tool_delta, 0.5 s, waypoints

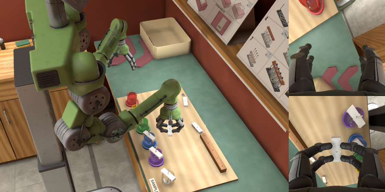R 100 1157 1104, 0 100 -1, -100 0 2, 17, tips 19 -17 130, 18 15 130, -18 16 130, -18 -16 131. L -151 1139 1611, 0 100 0, -97 0 22, 126, tips 18 74 147, 18 -74 146, -18 -74 147, -18 74 147. Base. Camera 1301, -1 65 76, 100 2 0

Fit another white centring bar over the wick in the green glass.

R395603485499499434485t500505497i500490495m500491495r500511494 L500500500t500500500i500500500m500500500r500500500 B500500500
